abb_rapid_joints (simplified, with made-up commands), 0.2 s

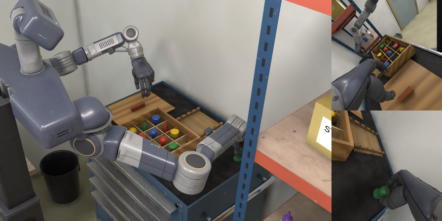R joints 54 79 -93 66 94 -43 -38, 635 -316 47, 16 -12 -98, 76 65 4, 17, tips 15 24 125, 15 69 126, 6 43 74, -10 40 66, -21 39 60. L joints 33 72 -60 62 98 -98 -75, 532 153 128, 0 -3 -100, 22 97 -3, 59, tips 15 -12 124, 24 -86 126, 6 -86 125, -10 -40 66, -22 -39 59. Torso joints 685. Base. Camera -350 -1043 1090, 53 62 -58, 76 -65 0
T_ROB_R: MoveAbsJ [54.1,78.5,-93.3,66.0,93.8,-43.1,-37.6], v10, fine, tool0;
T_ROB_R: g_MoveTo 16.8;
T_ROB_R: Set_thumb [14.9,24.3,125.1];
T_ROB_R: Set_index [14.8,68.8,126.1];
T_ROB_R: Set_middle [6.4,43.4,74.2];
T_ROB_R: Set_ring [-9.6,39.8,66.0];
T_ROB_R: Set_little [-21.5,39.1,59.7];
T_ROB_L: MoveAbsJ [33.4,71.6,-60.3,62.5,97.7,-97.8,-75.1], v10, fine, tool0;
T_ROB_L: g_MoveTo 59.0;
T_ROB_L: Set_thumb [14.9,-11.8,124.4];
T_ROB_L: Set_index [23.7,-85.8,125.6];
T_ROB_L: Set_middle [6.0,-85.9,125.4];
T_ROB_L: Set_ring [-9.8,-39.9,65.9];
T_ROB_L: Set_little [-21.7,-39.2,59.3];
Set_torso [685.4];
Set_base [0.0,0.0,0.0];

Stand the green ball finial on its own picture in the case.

T_ROB_R: g_MoveTo 1.8;
T_ROB_R: Set_thumb [15.9,31.3,123.1];
T_ROB_R: Set_index [15.8,60.8,124.1];
T_ROB_R: Set_middle [6.4,43.4,72.2];
T_ROB_R: Set_ring [-9.6,40.8,64.0];
T_ROB_R: Set_little [-21.5,39.1,57.7];
T_ROB_L: g_MoveTo 37.7;
T_ROB_L: Set_thumb [14.9,-23.8,124.4];
T_ROB_L: Set_index [23.7,-74.8,125.6];
T_ROB_L: Set_middle [6.0,-73.9,125.4];
T_ROB_L: Set_ring [-9.8,-40.0,66.0];
T_ROB_L: Set_little [-21.3,-39.2,58.6];
Set_base [-0.1,0.2,0.0];
